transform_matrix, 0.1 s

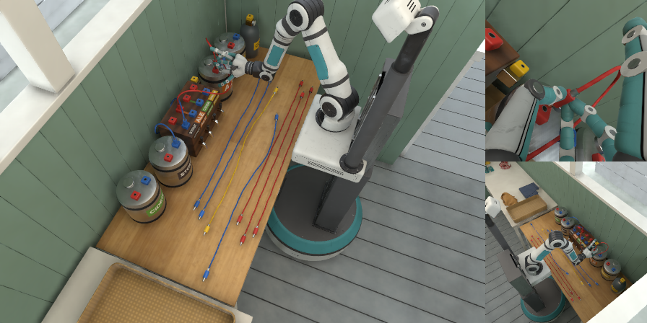R 650 -137 246, 99 4 -9, 4 -100 -3, 10, tips 0 -13 144, 99 -32 140, 5 12 144, -7 12 145, -112 -36 130. Base. Camera 66 958 1395, 20 -47 -86, -92 -38 0
matrix: 0.094 0.039 0.995 0.650 -0.027 -0.999 0.042 -0.137 0.995 -0.031 -0.093 0.246; gripper: 0.010; thumb: 0.000 -0.013 0.144; index: 0.099 -0.032 0.140; middle: 0.005 0.012 0.144; ring: -0.007 0.012 0.145; little: -0.112 -0.036 0.130
base: 0.000 0.000 0.000

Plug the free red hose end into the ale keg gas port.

matrix: 0.094 0.039 0.995 0.650 -0.026 -0.999 0.041 -0.137 0.995 -0.029 -0.093 0.239; gripper: 0.019; thumb: 0.000 0.019 0.118; index: 0.100 -0.032 0.140; middle: -0.010 -0.013 0.122; ring: 0.010 -0.014 0.122; little: -0.111 -0.036 0.130
